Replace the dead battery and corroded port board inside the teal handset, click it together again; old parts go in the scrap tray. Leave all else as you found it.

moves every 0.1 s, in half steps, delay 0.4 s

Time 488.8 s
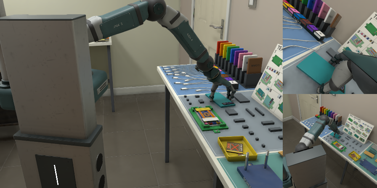C523 R593640559497599511597500524076t515501625i521593626m504593625e509527519

Rt501519500i500489500m500494500
Rt501526499i499484500m500492500
R500494500t501524499m500491500
R498488500t501525498i499483500m500490499
R500478500
R500474500
R500474500
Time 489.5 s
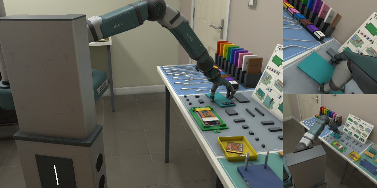C523 R593640559497599511597500524071t515505625i521590625m504591625e509526519

R500480500
R500488500
hold
hold
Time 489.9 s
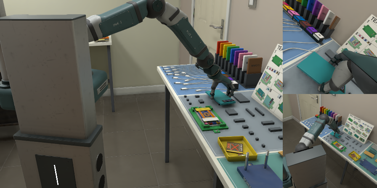C523 R593636559497599511597500524070t515505625i521590626m504590625e508524518

hold
R498488498
R495478493500502500500
R483480473
R471492452498502498500
